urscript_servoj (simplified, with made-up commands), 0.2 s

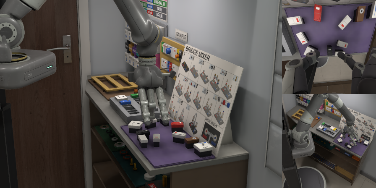R joints -37 38 -31 113 16 42 35, 555 89 99, 2 -4 -100, 56 -83 5, 56, tips 0 -41 176, 30 124 157, 0 38 178, -30 125 157. Torso joints 853. Base. Camera 1068 -1284 633, -35 89 -30, 93 36 0
servoj([-0.6452, 0.6578, -0.5342, 1.9638, 0.2777, 0.7310, 0.6124])
rq_move(161)
set_thumb([0.000, -0.041, 0.176])
set_index([0.030, 0.124, 0.157])
set_middle([0.000, 0.038, 0.178])
set_ring([-0.030, 0.125, 0.157])
set_torso([0.853])
set_base([0.000, 0.000, 0.0000])

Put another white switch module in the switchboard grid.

servoj([-0.6064, 0.7577, -0.6010, 1.8562, 0.3571, 0.8181, 0.7154])
set_index([0.030, 0.125, 0.157])
set_ring([-0.030, 0.124, 0.157])
set_base([0.000, 0.000, 0.0003])
